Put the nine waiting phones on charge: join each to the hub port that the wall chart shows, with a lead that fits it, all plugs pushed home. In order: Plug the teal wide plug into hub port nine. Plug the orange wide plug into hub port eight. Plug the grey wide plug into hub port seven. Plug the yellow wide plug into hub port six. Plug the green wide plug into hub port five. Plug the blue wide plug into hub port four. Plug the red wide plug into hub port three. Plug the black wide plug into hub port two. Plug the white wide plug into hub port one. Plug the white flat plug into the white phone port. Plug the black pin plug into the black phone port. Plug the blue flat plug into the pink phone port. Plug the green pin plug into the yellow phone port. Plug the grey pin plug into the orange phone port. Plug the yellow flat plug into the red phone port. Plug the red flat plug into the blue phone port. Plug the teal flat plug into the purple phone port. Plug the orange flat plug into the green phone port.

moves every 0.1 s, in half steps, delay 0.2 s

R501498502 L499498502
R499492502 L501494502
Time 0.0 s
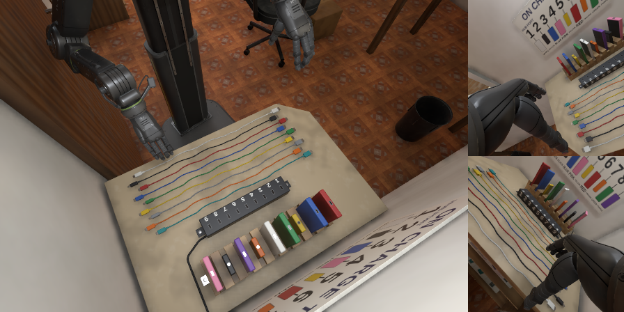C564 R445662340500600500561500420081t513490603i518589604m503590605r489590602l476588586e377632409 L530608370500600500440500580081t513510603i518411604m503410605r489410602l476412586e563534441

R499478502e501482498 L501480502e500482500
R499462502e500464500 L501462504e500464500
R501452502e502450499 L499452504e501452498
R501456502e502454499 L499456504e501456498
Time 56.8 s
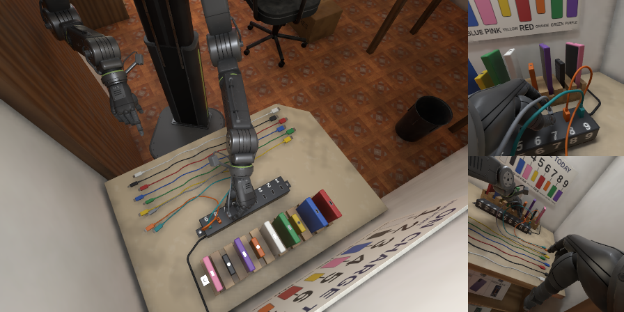C564 R431653352520596478523474406060t513489603i513588604m505536563r491533556l482533550e365635436 L495671288456581461444510583004t511472605i513448606m506463554r492464547l482465543e493628399

L495502504501496489500i501509498m500500501e493502498
L497504503501488496500t502492498i501508498
L497504505499482498500r500501501e482504501
L499504502500492500500m500500501l501501501
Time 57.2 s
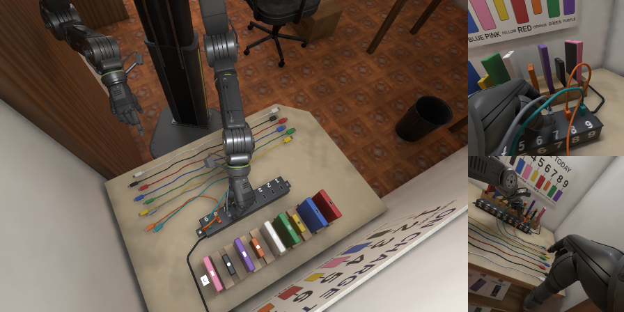C564 R431653352520596478523474406060t513489603i513588604m505536563r491533556l482533550e365635436 L495671288463585462444512582004t512472605i513448606m506463554r492464548l482465544e490629399

L498502501500512500500
L502502499500526500500
L502502499500530500500t501491497i502509497
L502504501500512500500t501489497i502510497
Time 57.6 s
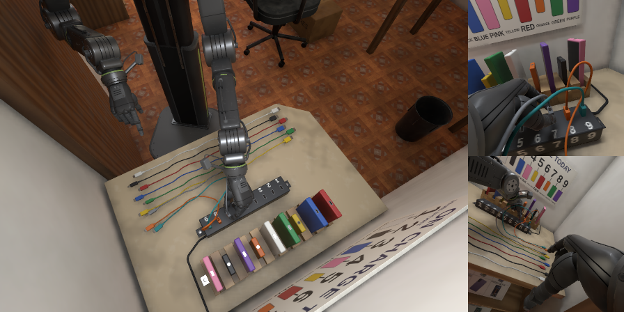C564 R431653352520595478523474406060t513489603i513588604m505536563r491533556l482533550e365635436 L495671288465585460440513579004t512472605i513448606m506463555r492465549l482466545e490629399

L499502504500492500500t501488496i502511496m500500499r500499499l500499499
L497502505500486500500t500487496i501512496
Lt501486496i502513496m500499498r500499498
L498502501500496500500t501485495l500499499
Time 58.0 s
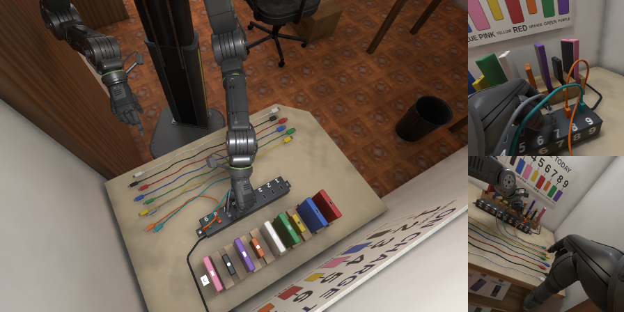C564 R432653352520596478523474406060t513489603i513588604m505536563r491533556l482533550e365635436 L495672288462585463448513584004t513472605i514448606m506463555r492465549l482466544e495628399

Li502514495
Li501514495
L499500502
hold
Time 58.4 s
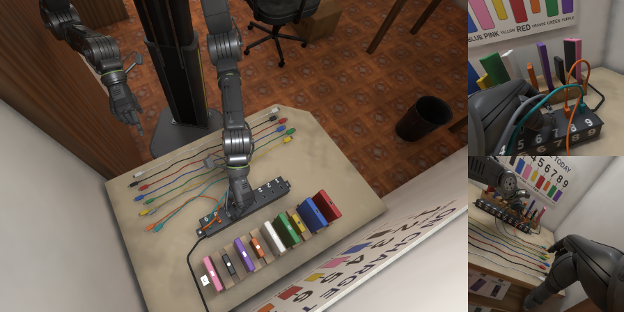C564 R431653352520595478523474406060t513489603i513588604m505536563r491533556l482533550e365635435 L495672289464585462444513582004t512471605i514448606m506462553r492464547l482465543e493628399

hold
hold
L499496502
L499492502
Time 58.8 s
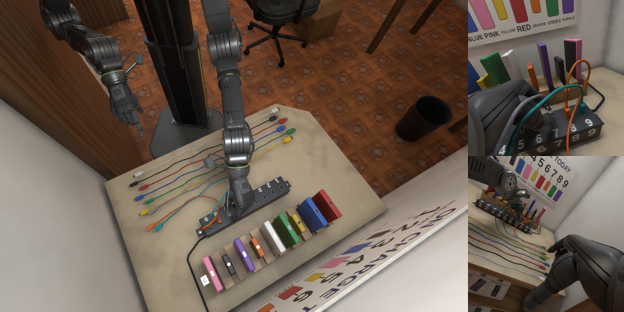C564 R431653352520595478523474406060t513489603i513588604m505536563r491533556l482533550e365635435 L495672289464585462444513582004t512471605i513448606m506462553r492464547l482464543e493628399

L499490502
L501488502t501490497i501510497
L499490502t501493498i501507498m500501501r499500500l500501501
L499492502r500501501
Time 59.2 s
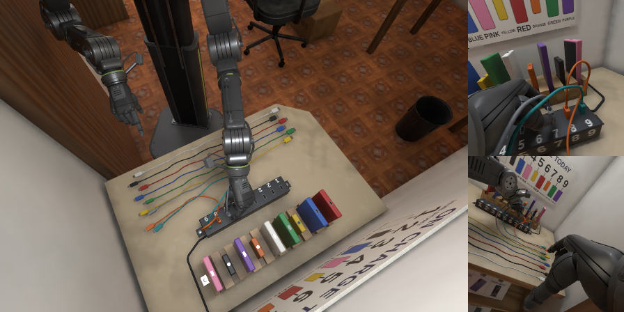C564 R431653352520596478523474406060t513489603i513588604m505536563r491533556l482533550e365635436 L495671289464585462444513582004t512471605i513448606m506462553r492464547l482464543e493628399

Lm500501502r500501502l500501502
hold
hold
L499500502491500490500
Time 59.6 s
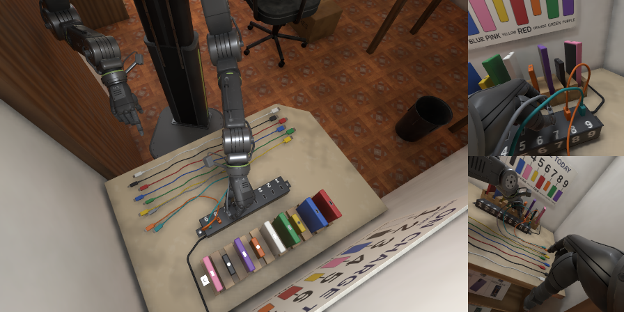C564 R431653352520596478523474406060t513489603i513588604m505536563r491533556l482533550e365635436 L495670289464585462444513582004t512472605i513448606m506463554r492465549l482466544e493629400

L497500503481498483500
L495502505475498476500
L493502506472498475500t501492498i501508498m499500501
L495502505480500481500t501490497i501510497
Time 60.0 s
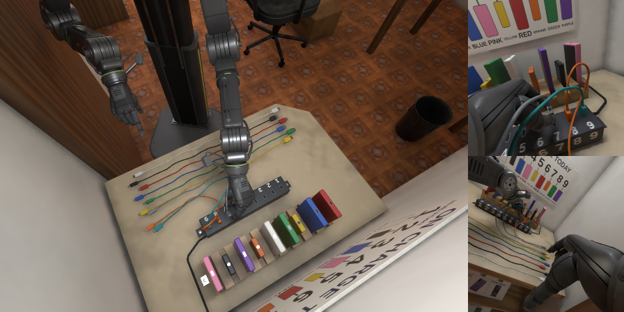C564 R431653352520596478523474406060t513489603i513588604m505536563r491533556l482533550e365635436 L495670288469584456445521581004t512472605i513448606m506463555r492465549l482466545e492629401

Lt501492498i501508498
hold
hold
hold
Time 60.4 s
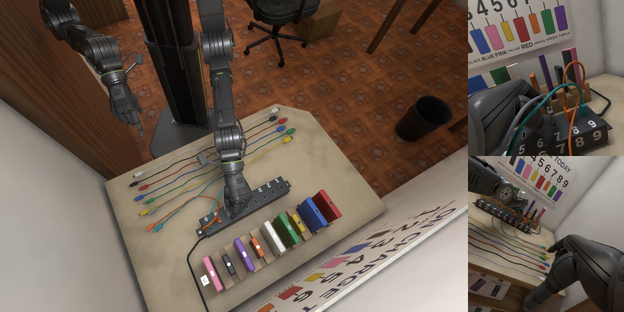C564 R431653352520595478523474406060t513489603i513588604m505536563r491533556l482533550e365635436 L495671289477582448448535578004t512472605i513447606m505463556r492465549l482466545e487631404

hold
L499502502504496505500
L499506502507492509500
L499508502
L499508502503494503500
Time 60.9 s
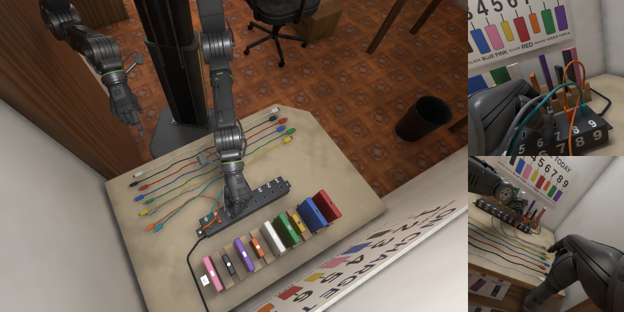C564 R431653352520596478523474406060t513489603i513588604m505536563r491533556l482533550e365635436 L495671289477582448447534578004t512472605i513447606m505463556r492465549l482466545e487631404

L499506502500488500500
L496506501500480500500t501491497i502509497
L496508501500492500500t501490497i502510497m500500499
L498508499502510499500t501489497i502512497r500499499l501500499
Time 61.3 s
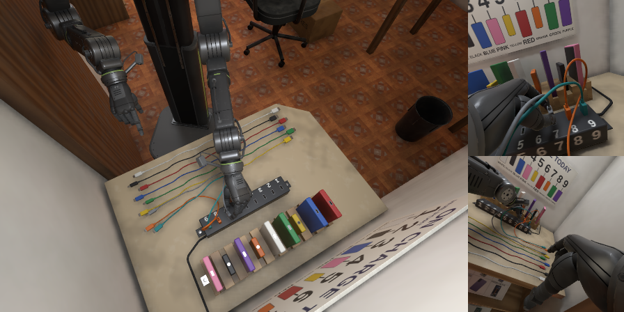C564 R431652352520595478523474406060t513489603i513588604m505536563r491533556l482533550e365635436 L495672289477582448442531576004t512471605i513447606m505463556r492465549l482466545e484631403

L504506499502526499500t501488496i501513496m500499498
L506508500502530499500t501487496i501514496r500499498l500499498
L505508503500514500500i502515495m500499498
L501508504500494500500
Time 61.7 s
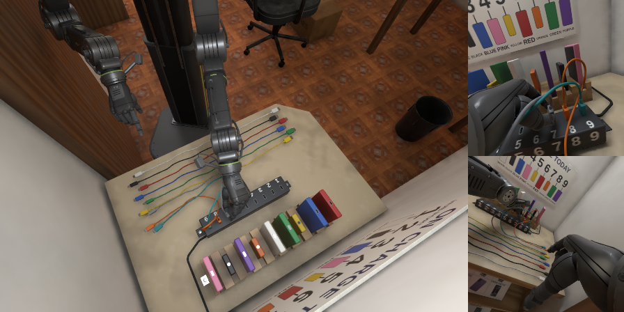C564 R431653352520595478523474406060t513489603i513588604m505536563r491533556l482533550e365635435 L494672288476582449443531576003t513471605i513447606m505463555r492464549l482466544e485631402

L497508503501486502500
hold
hold
L501508502502498499500
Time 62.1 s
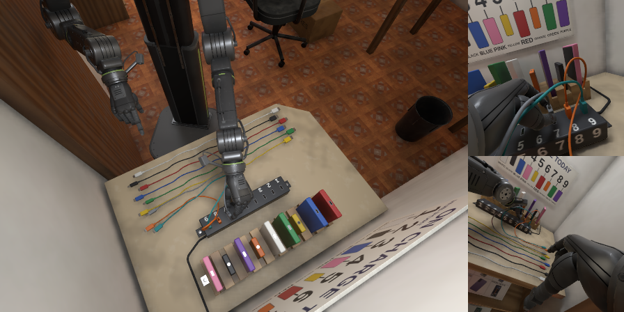C564 R431653352520595478523474406060t513489603i513588604m505536563r491533556l482533550e365635435 L495673289475582449445531578004t514471605i513447606m505462553r492464547l482465543e487631402

hold
hold
hold
hold
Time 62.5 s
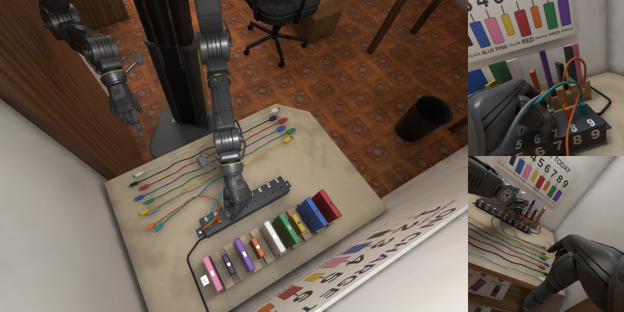C564 R431652352520595478523474406060t513489603i513588604m505536563r491533556l482533550e365635435 L495673289476582449444531577004t513471605i513447606m505462553r492464547l482465543e485631402

hold
L499500502
L499494502
L499490502
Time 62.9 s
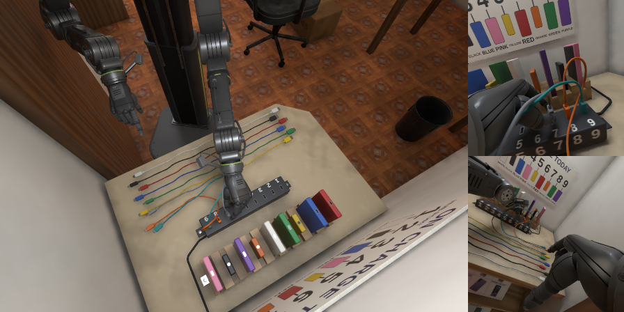C564 R431653352520595478523474406060t513489603i513588604m505536563r491533556l482533550e365635435 L495673289476582449444531577004t513471605i513447606m505462553r492464547l482465543e485631402

L498488501
Lt501488496i501513496
L499492502t501492498i501509498
Lt501493498i501508498m500501502r500500501l501501501
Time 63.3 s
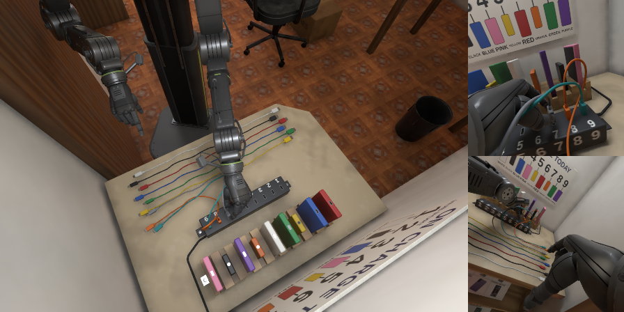C564 R431653352520596478523474406060t513489603i513588604m505536563r491533556l482533550e365635435 L495672289476583449444530577004t512471605i513448606m505462553r492464547l482465543e485631403

Lr500501502
Lm500501503l500501502
hold
L505498503502504506500t501490497i502511497m500500501
L512498507506510513500t501489497m500499499
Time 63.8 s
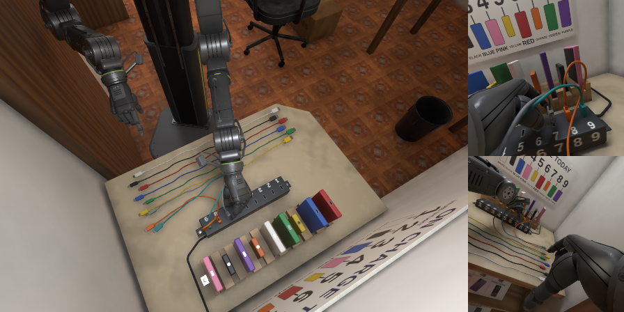C564 R431653352520596478523474406060t513489603i513588604m505536563r491533556l482533550e365635436 L494671289476583449444531577004t512472605i513447606m505463555r492465549l482466544e485631403

L521500509510516520500r500500499l501499499
L524504510513518523500i501512496
L517506508510516520500t501487496i501514495m500500499r499499498
L498504501t501485495i502516495l500500499
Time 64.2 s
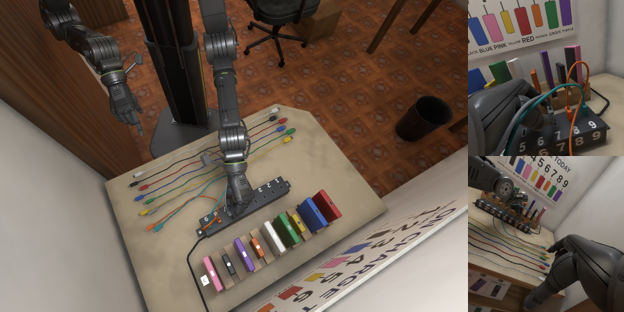C564 R431653352520595478523474406060t513489603i513588604m505536563r491533556l482533550e365635436 L496671289469582452445525580004t512471605i514447606m505463555r492465549l482466545e492630403

L484500494t502483494i503517494m500500499
L475498492502502501500t502485495i503515495
L479498493t501487496i502514496m500500499
L491498498t501489496i501512496
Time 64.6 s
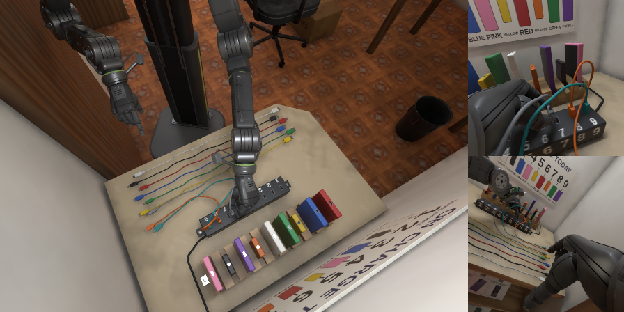C564 R432653352520596478523474406060t513489603i513588604m505536563r491533556l482533550e365635436 L497672289459581458449517584004t512471605i513448606m505463554r491464547l482465543e500627401

Lt501489497i501511496
L504498505
L501498504
hold
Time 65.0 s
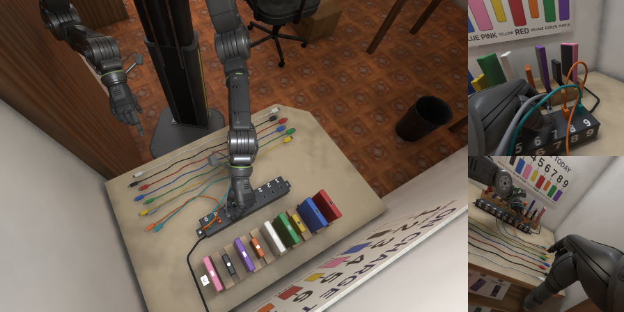C564 R431653352520596478523474406060t513489603i513588604m505536563r491533556l482533550e365635436 L495672288458581459449516585004t512472605i513448606m505463553r491464547l482465543e499627400

hold
L497496503492496492500i502511497m500500501
L495496505484490486500t501490497i501510497r500500501
L496498507486490485500l500500501
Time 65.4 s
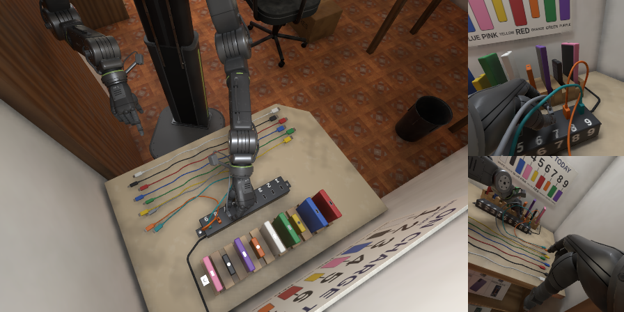C564 R431653352520596478523474406060t513489603i513588604m505536563r491533556l482533550e365635436 L495672288458581459449516585004t512472605i513448606m505463553r491464547l482465543e499627400

L495500505492492492500t501489497m500500501
L497502505497486497500t501488496i502512496
L495504504498480499500t501491498i501509498
L497504503500492500500t501491497
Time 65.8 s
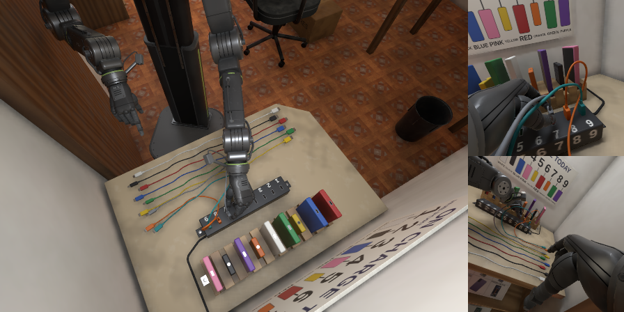C564 R431653352520596478523474406060t513489603i513588604m505536563r491533556l482533550e365635436 L495672289466581452447526581004t512471605i513448606m505463554r491464548l482465544e494630402

L498502501499510498500t502490497i502511497
L502502499500528500500t501488496i502512496
L504504499500530500500t501488496i502514496m500500499r500500499l500500499
L505504503500512500500t501486495i502515495
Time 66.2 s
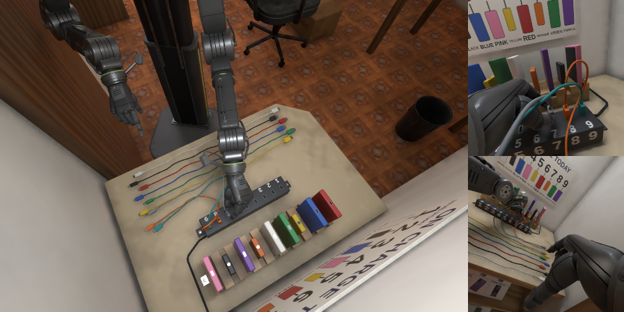C564 R431653352520595478523474406060t513489603i513588604m505536563r491533556l482533550e365635436 L494672289468581450443526578004t512471605i513447606m505463554r491464548l481465544e490630403

L502504506500492500500t501485495
L497504505502486499500i503515495
hold
hold
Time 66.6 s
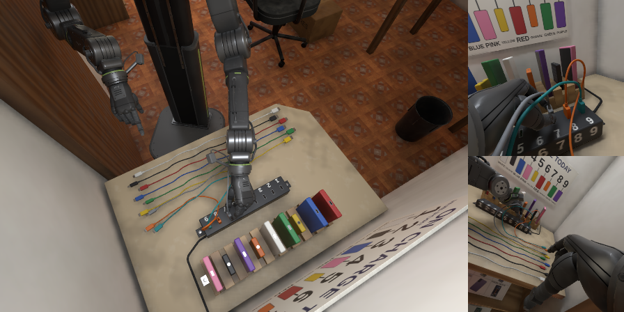C564 R432653352520596478523474406060t513489603i513588604m505536563r491533556l482533550e365635435 L495672289464580452451527583003t513471605i513448606m505463553r491464548l481465543e497628402

L501504502500498500500
hold
hold
hold
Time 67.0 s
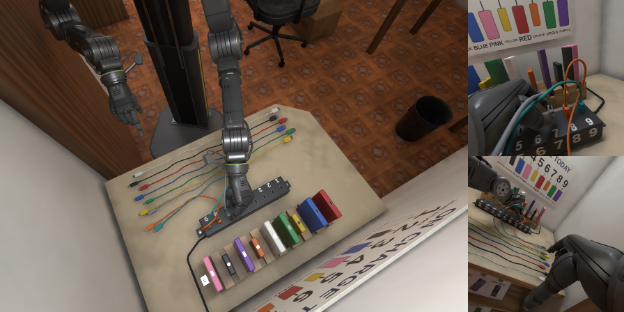C564 R431653352520595478523474406060t513489603i513588604m505536563r491533556l482533550e365635435 L495672289466581452448527581003t513471605i514448606m505463553r491464547l481465543e494629402

hold
hold
hold
L499498502
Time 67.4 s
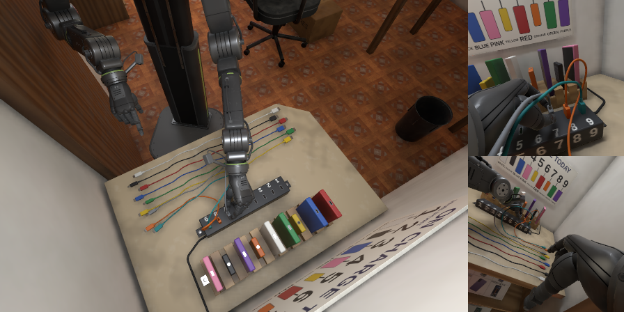C564 R431653352520595478523474406060t513489603i513588604m505536563r491533556l482533550e365635435 L495673289466580451447527581003t513471605i514448606m505463553r491464547l481465543e493630402

L499494502
L499490502
L499488502t501487496i501514495m500499499
Lt501491498i500510497
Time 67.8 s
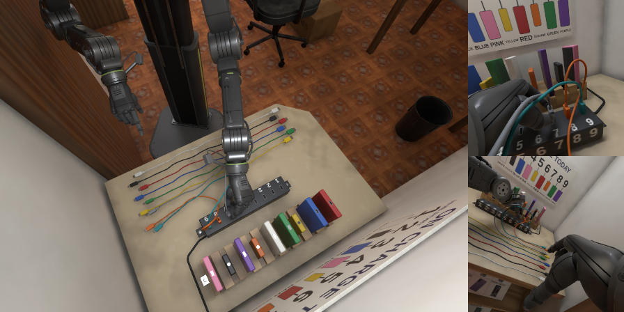C564 R431653352520595478523474406060t513489603i513588604m505536563r491533556l482533550e365635435 L495672289466581451447527581003t513471605i514448606m505463553r491464547l481465543e493630402

L499492502t501492498i500509498m500500501r500500501l501500501
Lm500501503
Lr500501502
Ll500501501
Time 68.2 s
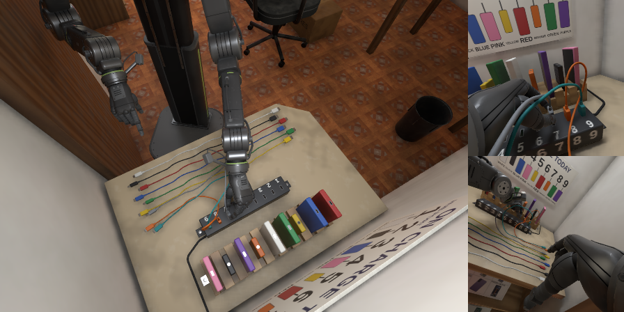C564 R431653352520596478523474406060t513489603i513588604m505536563r491533556l482533550e365635436 L495671289466581451447527581005t512472605i513448606m505462553r491464548l481465543e493630403

hold
L499500502
L499504502499500498500
L499508502499502496500
L498508501
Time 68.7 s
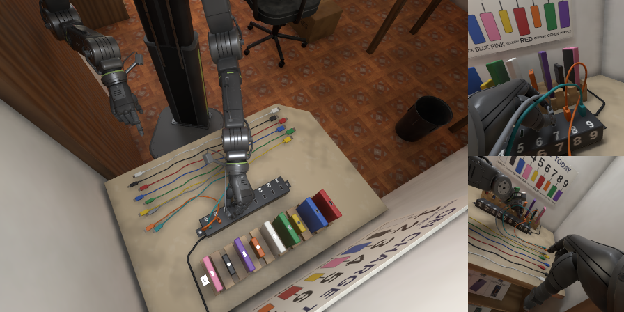C564 R431653352520596478523474406060t513489603i513588604m505536563r491533556l482533550e365635436 L495671289466581451447527581004t512472605i513448607m505463555r491465550l482466545e493630403

L498506501499494498500
L497506503500482500500
L497506503500484500500t501489497i502511497
L496506501500502500500t501488496i502512496
